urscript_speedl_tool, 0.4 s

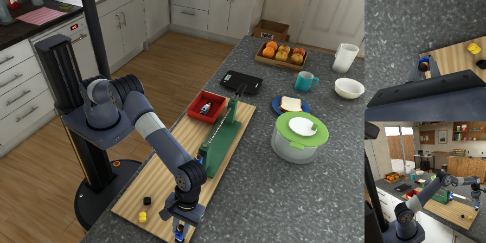R -2 806 358, -12 96 -24, -89 0 46, 22. Base. Camera 899, 0 69 73, 100 -1 0

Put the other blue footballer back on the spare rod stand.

speedl(in_tool([0.026, 0.060, -0.082, 0.00, 0.00, 0.00]), a=5)
rq_move(254)
set_base([0.000, 0.000, 0.000])
